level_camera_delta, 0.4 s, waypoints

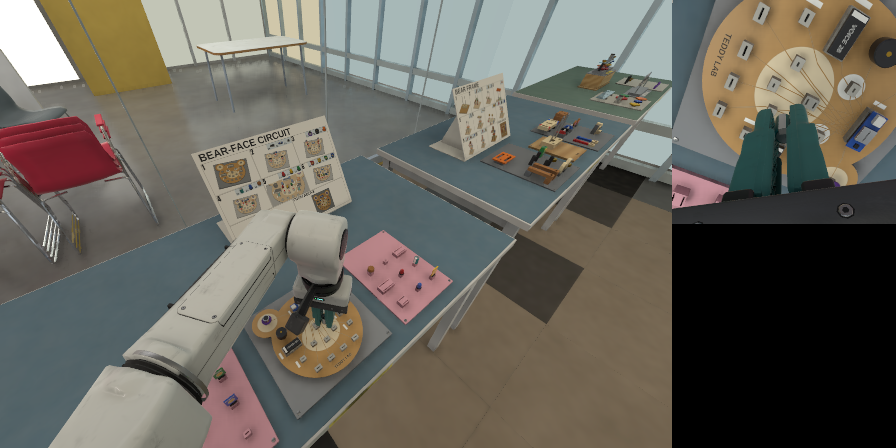R -22 498 268, 0 100 0, -98 0 22, 11. Base. Camera 584, 0 67 74, 100 0 0

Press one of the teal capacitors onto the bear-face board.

R465514454500563500489
